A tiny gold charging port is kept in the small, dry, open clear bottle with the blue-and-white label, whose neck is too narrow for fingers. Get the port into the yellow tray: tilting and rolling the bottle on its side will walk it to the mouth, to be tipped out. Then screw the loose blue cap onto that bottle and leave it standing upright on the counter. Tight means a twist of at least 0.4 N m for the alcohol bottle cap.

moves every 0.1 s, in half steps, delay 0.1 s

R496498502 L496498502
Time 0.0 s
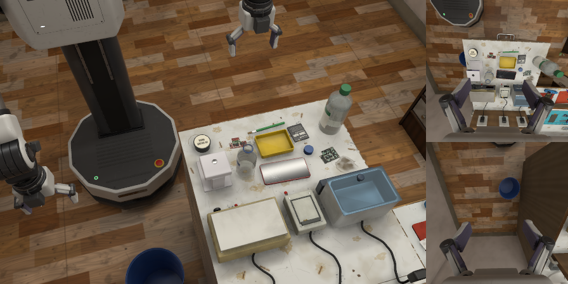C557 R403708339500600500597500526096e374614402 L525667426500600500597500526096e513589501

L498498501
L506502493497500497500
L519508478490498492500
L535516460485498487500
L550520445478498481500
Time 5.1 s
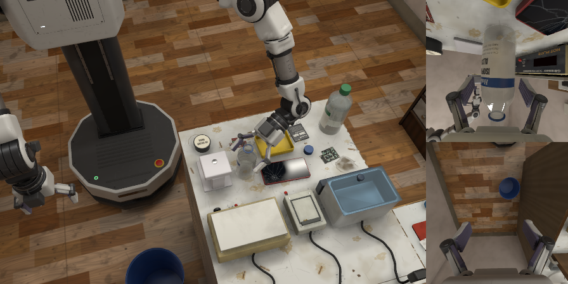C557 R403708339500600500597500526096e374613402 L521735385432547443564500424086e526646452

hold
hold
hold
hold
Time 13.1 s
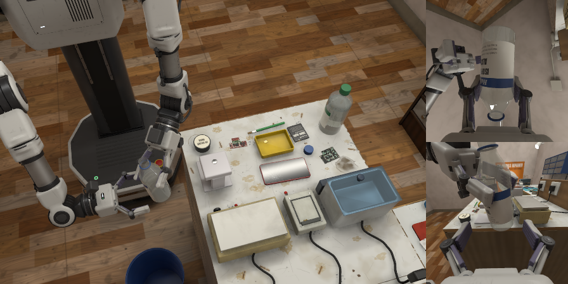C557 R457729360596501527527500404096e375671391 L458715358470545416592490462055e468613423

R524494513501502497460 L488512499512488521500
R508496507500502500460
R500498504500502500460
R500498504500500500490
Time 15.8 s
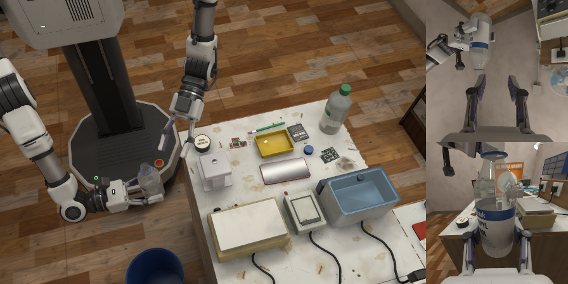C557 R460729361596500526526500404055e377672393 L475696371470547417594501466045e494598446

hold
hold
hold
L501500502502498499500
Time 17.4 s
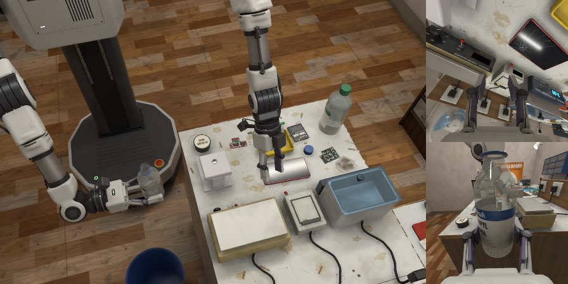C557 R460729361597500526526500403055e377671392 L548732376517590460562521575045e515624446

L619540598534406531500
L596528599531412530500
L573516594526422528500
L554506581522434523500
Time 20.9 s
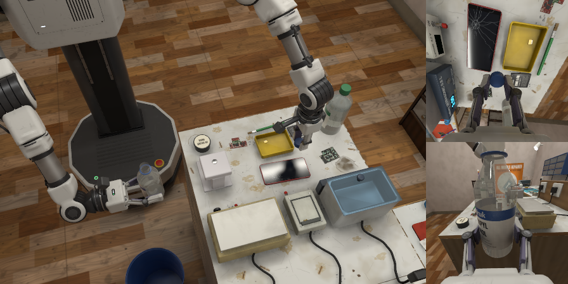C557 R460729361596499526526500404055e377672392 L559732400501600500460501592028e520627451

L375438456501468502500
R497498503 L375438456499468503500
L375438456499470503500
L375438456499468503500
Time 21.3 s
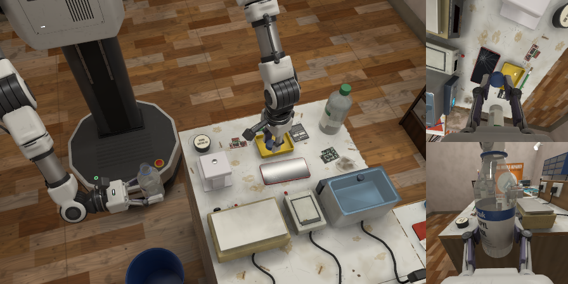C557 R460729361596500526526500404055e377672393 L535721391501600500441501581028e507613445

L375440456499468503500
L374440454499468503500
L374440454499470503500
L375440456499470503500
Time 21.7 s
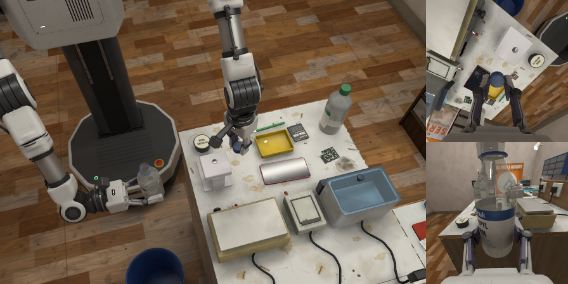C557 R460729361596500526526500404055e377672393 L511709381502600500425501566028e488602438

L373438457500468504500
L375440456500468504500
L373440452499468503500
L371446453499468503500
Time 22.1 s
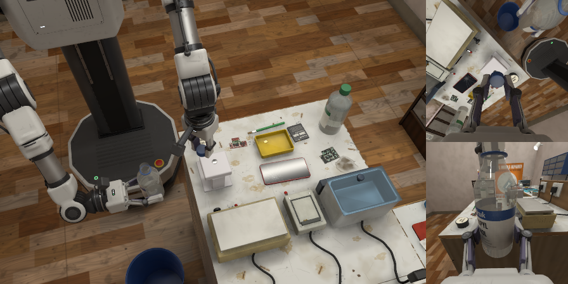C557 R460729361596500526526500404055e377672393 L487698372501600500413501549028e465596434

L374454454499468503500
L392474461499470503500
L416492470499476503500
L443504480499482503500
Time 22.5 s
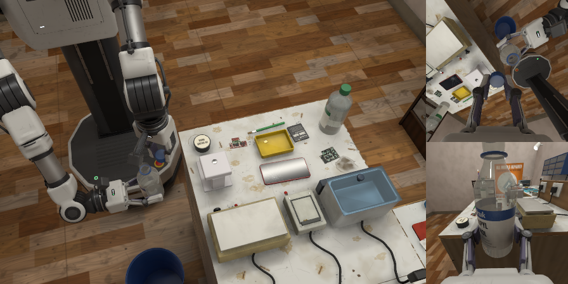C557 R460729361596499526526500404055e377672393 L464690363501600500405501530028e448597430

L465504490499490503500
L480502496499494503500
hold
hold
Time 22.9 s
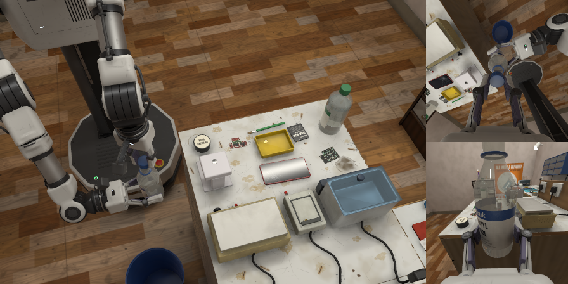C557 R460729361597500526526500403055e377672393 L458691360500600500403500523028e445599429

hold
hold
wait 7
L500506504
L500512504
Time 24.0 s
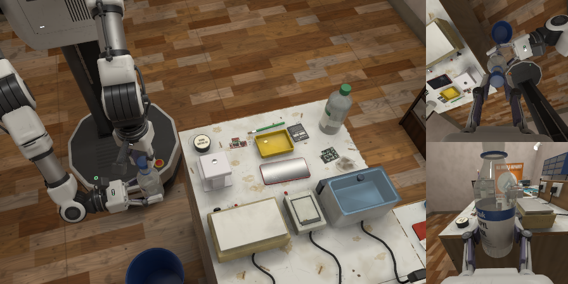C557 R460729361597500526526500403055e377672393 L458692360500600500403500523028e445599429

L499514503
L499512503
L499514503
L499514503
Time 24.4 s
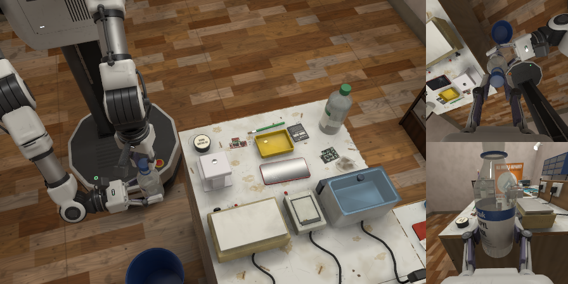C557 R460729361597500526526500403055e377672393 L458695361500600500403500523028e445600428

L499512503
hold
hold
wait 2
L497506503
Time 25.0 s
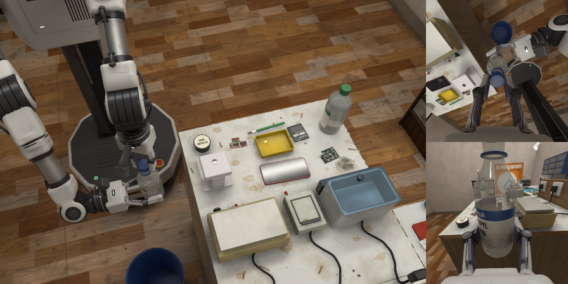C557 R460730361596499526526501404055e377673393 L458695360499600500403499523028e445600428

L500504504
L500504504
L502504504
L501504502
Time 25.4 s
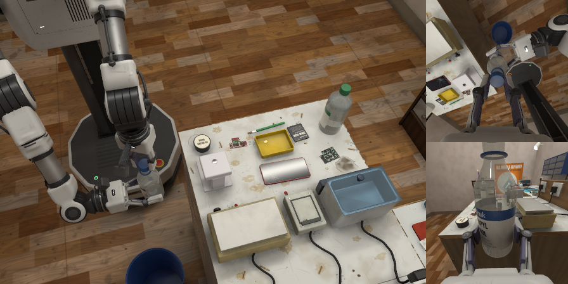C557 R460729361596500526526500404055e377672393 L458695361499600500403499523028e445600428

L498504501
L496502500
hold
L495504504
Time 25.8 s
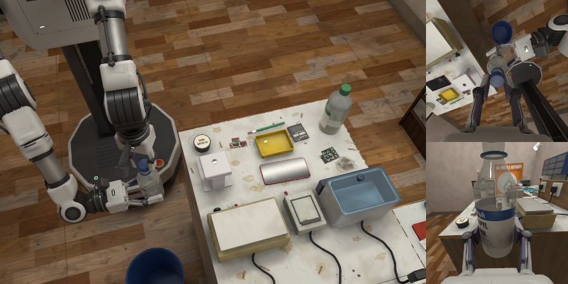C557 R460729361596499526526501404055e377672393 L458695360500600500403500523028e445600428

L496504506
L499502507
hold
L502502505
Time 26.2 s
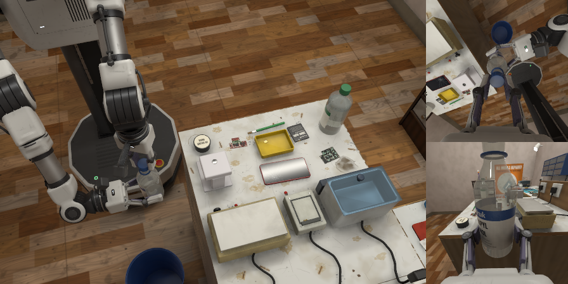C557 R460729361597499526526500403055e377672393 L458695361500600500403500523028e445600429

hold
L502502504
L501502502
L501502502
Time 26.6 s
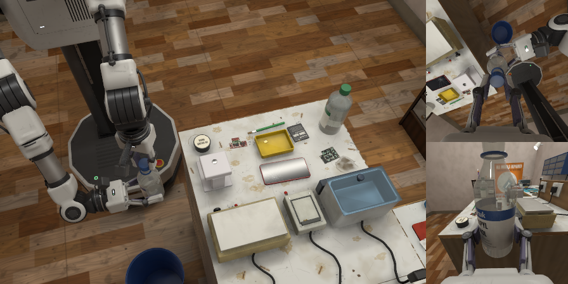C557 R460729361597500526526500403055e377672393 L458695361499600500403500523028e445600429

L501502502
L502502499
L500502500
L497504499
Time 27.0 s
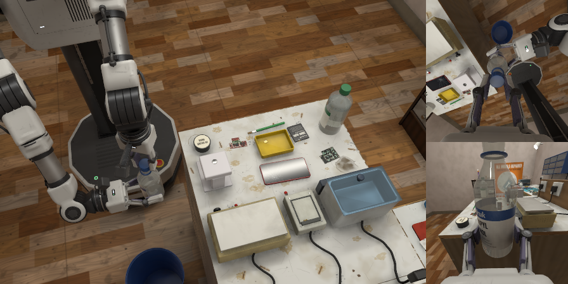C557 R460729361597500526526501403055e377672393 L458695360499600500403499523028e446600428

L497502499
hold
L496502502
L496502500
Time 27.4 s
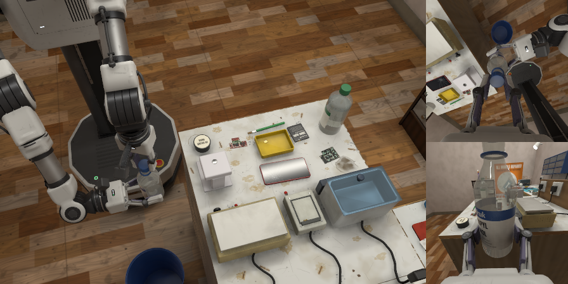C557 R460729361597500526526501403055e377672393 L458695360499600500403499523028e445601428

L495502502
hold
L495502502
L495502504
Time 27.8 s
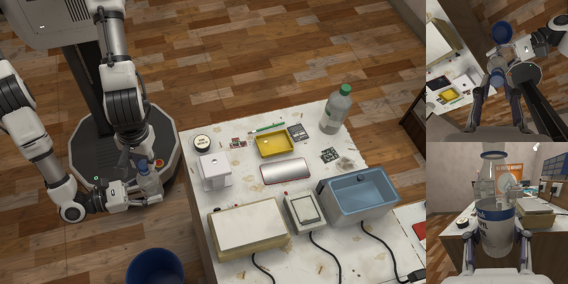C557 R460729361597499526526501403055e377672393 L457695360500600500403500523028e445600428

hold
L498502505
L497502508
L499500503
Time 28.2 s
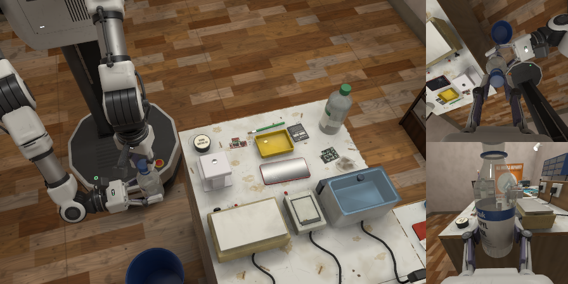C557 R460729361596499526526500404055e377672393 L457695361500600500403500523028e444600428

hold
L499502498499500498500
hold
L499504503501500497500
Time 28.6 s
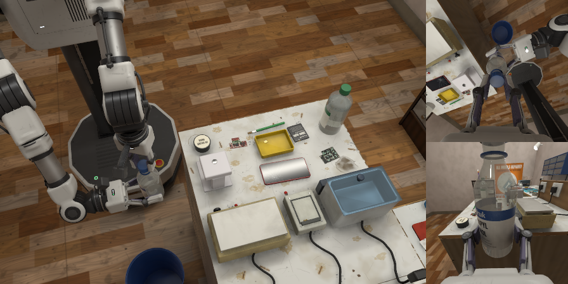C557 R460729361597500526526500403055e377672393 L457696360501600500403501523028e444601428

L499504503501500497500
L499504503
L499504503499500498500
L499504503499500498500
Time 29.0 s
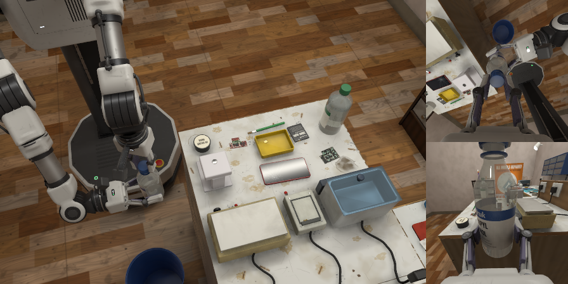C557 R460729361597499526526500403055e377672393 L457697360502600501403501523028e444601427

L499504503500500496500
L499504503
L499506503501500497500
hold
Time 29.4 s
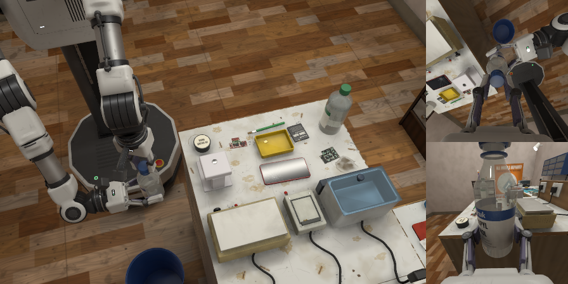C557 R460729361597499526526500403055e377673393 L457697360502600501403502523028e444602427

L500504504502500499500
hold
L498502505502498499500
R497498503500500500500 L499498503500500500500
hold
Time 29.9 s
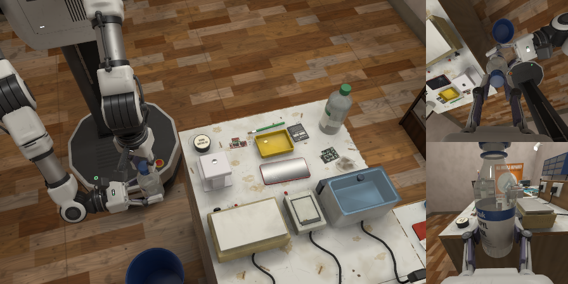C557 R460729361596499526526500404055e377672393 L457697360502600502403501523028e444602427

hold
hold
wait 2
L499498503500504500500
L499500503500512500500
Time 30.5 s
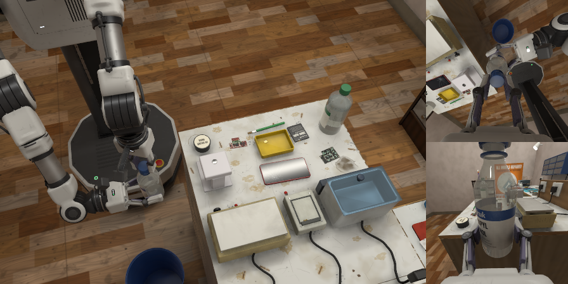C557 R460729361597499526526501403055e377672393 L457697360501600502403501524028e444602427

L499502503500536500500
R499496503 L499504503500564500500
L501504502500590500500
L501502502503608501500
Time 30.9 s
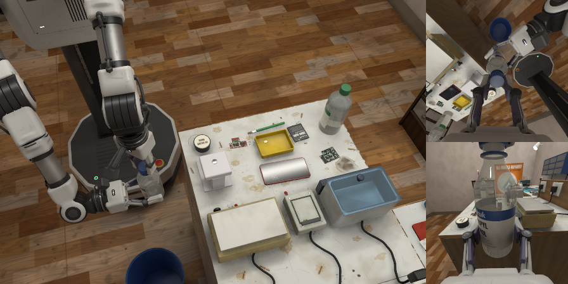C557 R460730361597499526526501403055e377673393 L457697360502600501420500559028e444602427

L501502502503616501500
L500502500503620501500
L498502501503620501500
L498502501501620502500
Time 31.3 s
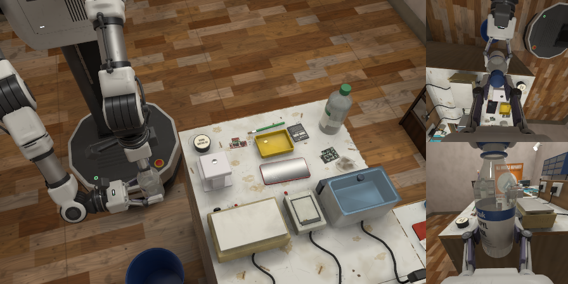C557 R460729361597499526526501403055e377673393 L458697360502600502498498600028e445603427

L498502501501620502500
L498500501503620501500
L498500501503620501500
L496502502501620502500
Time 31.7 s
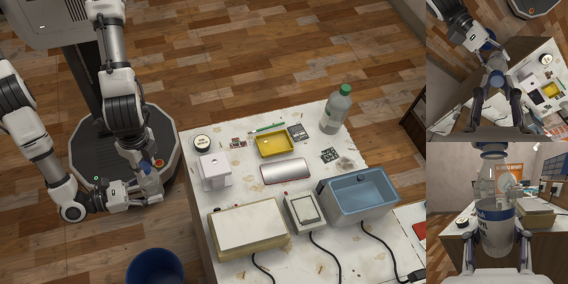C557 R460729361597499526526500403055e377672393 L458697359501600502565498576028e445603426

L496502502501620502500
L496502502503620501500
L496500502503620501500
L497502503501620502500
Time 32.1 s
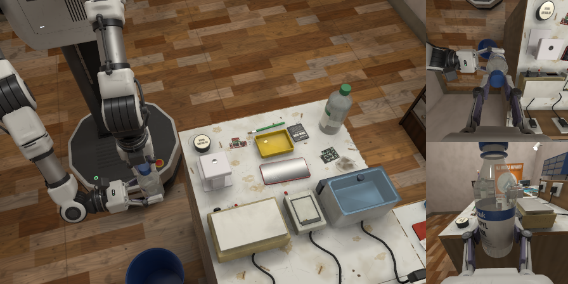C557 R460729361597499526526501403055e377672393 L457698359501600502600498503028e445603426

L495502504501620502500
L496500506501622502500
L495500504501622502500
L498502505501620502500
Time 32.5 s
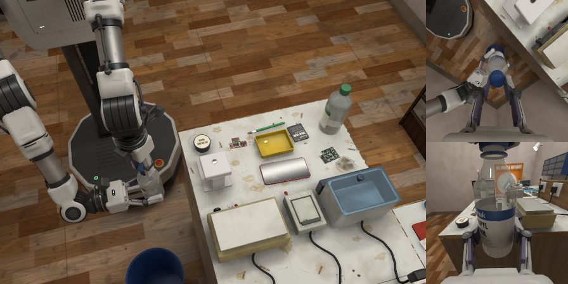C557 R460729361597499526526500403055e377672393 L457698359501600502570500428028e444603426

L498502505503614501500
L498500505501606502500
L497500503500586500500
L497500503500564500500
